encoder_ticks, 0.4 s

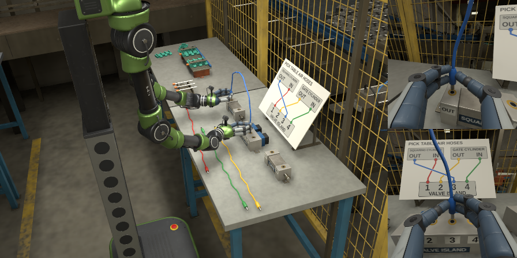R joints -25 -3 61 153 -33 -71, 567 -26 966, 100 0 1, 0 -100 7, 6, tips 0 -13 143, 12 10 146, -12 11 146. L joints 23 0 56 114 -56 -43, 597 322 965, 97 23 2, 23 -97 -6, 6, tips 0 13 143, 12 -10 146, -12 -11 146. Torso joints 817. Base. Camera -26 -1524 2003, 18 82 -54, 96 -26 -9
1759,2018,2736,3785,1675,1243,6,0,-13,143,12,10,146,-12,11,146,2307,2053,2689,3341,1409,1556,6,0,13,143,12,-10,146,-12,-11,146,817,0,0,2048

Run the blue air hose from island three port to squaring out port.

1758,2036,2691,3807,1651,1219,0,0,17,126,12,-14,133,-12,-15,132,2307,2072,2640,3359,1398,1524,0,0,-16,126,12,13,132,-12,14,133,818,0,0,2048
